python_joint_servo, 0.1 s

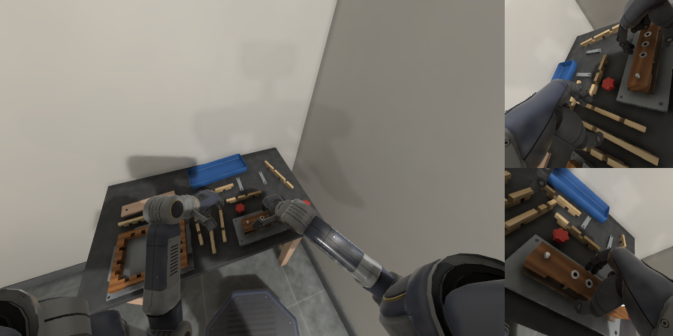R joints 67 29 -106 116 9 -74 33, 408 -92 61, 0 0 -100, 96 27 0, 58, tips 15 10 124, 23 83 126, 6 84 125, -10 40 66, -21 39 60. L joints -55 5 51 120 12 -90 -24, 409 115 109, 0 0 -100, -87 50 0, 58, tips 15 -10 124, 23 -83 126, 6 -83 126, -10 -41 66, -22 -39 60. Torso joints 612. Base. Camera 111 -6 672, 67 -4 -74, -7 -100 0
right.servo_j([1.176, 0.509, -1.844, 2.022, 0.155, -1.291, 0.583])
right.gripper.move(0.058)
right.move_thumb(0.015, 0.010, 0.124)
right.move_index(0.023, 0.083, 0.126)
right.move_middle(0.006, 0.084, 0.125)
right.move_ring(-0.010, 0.040, 0.066)
right.move_little(-0.021, 0.039, 0.060)
left.servo_j([-0.955, 0.096, 0.892, 2.100, 0.208, -1.570, -0.413])
left.gripper.move(0.058)
left.move_thumb(0.015, -0.010, 0.124)
left.move_index(0.023, -0.083, 0.126)
left.move_middle(0.006, -0.083, 0.126)
left.move_ring(-0.010, -0.041, 0.066)
left.move_little(-0.022, -0.039, 0.060)
torso.move(0.612)
base.move(0.000, 0.000, 0.000)

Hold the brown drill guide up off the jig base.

right.servo_j([1.177, 0.510, -1.842, 2.022, 0.157, -1.291, 0.582])
right.gripper.move(0.057)
right.move_thumb(0.015, 0.013, 0.124)
right.move_index(0.023, 0.081, 0.126)
right.move_middle(0.006, 0.081, 0.125)
right.move_little(-0.021, 0.039, 0.059)
left.move_index(0.023, -0.083, 0.125)
left.move_ring(-0.010, -0.041, 0.065)
left.move_little(-0.021, -0.039, 0.060)
